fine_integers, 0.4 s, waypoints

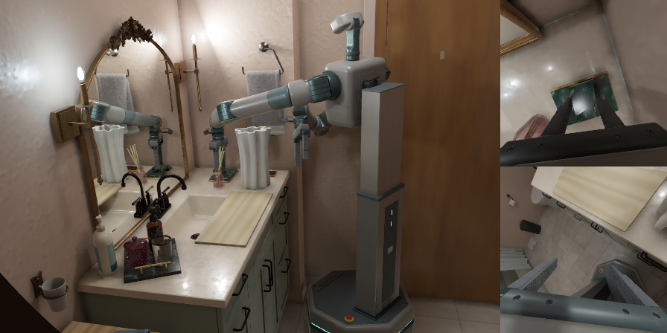R 170 253 185, -35 41 -84, 75 -42 -52, 128. L 697 333 55, -1 0 -100, 34 -94 -1, 56. Base. Camera -1255 1882 958, 70 -63 -34, -69 -72 -6
16987,25268,18453,-22592,-12419,1531,12800,69716,33295,5535,-30909,-5352,94,5611,0,0,0

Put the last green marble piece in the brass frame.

16961,25258,18460,-22591,-12419,1531,12800,69667,33248,5223,-30912,-5343,73,4626,-7,1,-1
